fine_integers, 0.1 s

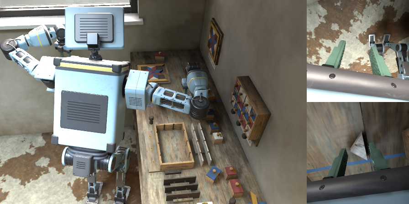R 295 -526 26, -1 0 -100, 28 -96 0, 44. L 416 319 114, -1 0 -100, -25 -97 1, 49. Base. Camera -1088 -492 1211, 73 10 -68, 16 -99 2
29483,-52602,2639,31107,4364,-114,4448,41551,31851,11362,31112,-3927,-113,4944,0,0,0

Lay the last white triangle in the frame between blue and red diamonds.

29471,-52580,2201,31108,4365,-91,4448,41526,31842,11375,31111,-3925,-110,4944,8,8,-1
